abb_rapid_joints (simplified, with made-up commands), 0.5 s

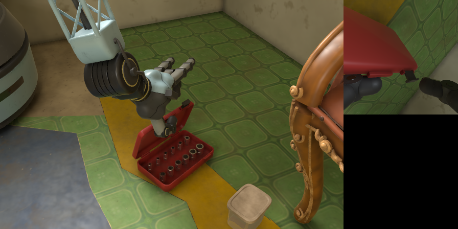R joints 13 75 4 84 -104 -43 8, 810 60 173, 24 67 -70, -13 74 66, 48, tips 0 -37 158, 30 125 157, 0 35 160, -30 122 159. Torso joints 61. Camera 1035 -604 716, -26 73 -63, 94 34 1
MoveAbsJ [13.0,75.5,3.6,84.3,-104.1,-43.2,7.7], v10, fine, tool0;
g_MoveTo 48.3;
Set_thumb [0.0,-36.8,158.0];
Set_index [30.3,124.7,157.0];
Set_middle [0.0,34.8,159.9];
Set_ring [-30.3,122.1,159.4];
Set_torso [60.6];

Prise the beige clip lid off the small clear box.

MoveAbsJ [16.3,73.1,8.2,96.8,-98.1,-40.8,-4.8], v200, fine, tool0;
g_MoveTo 48.6;
Set_thumb [0.0,-36.8,157.7];
Set_index [30.3,123.8,157.6];
Set_middle [0.0,35.0,159.9];
Set_ring [-30.3,125.9,155.5];
Set_torso [61.8];
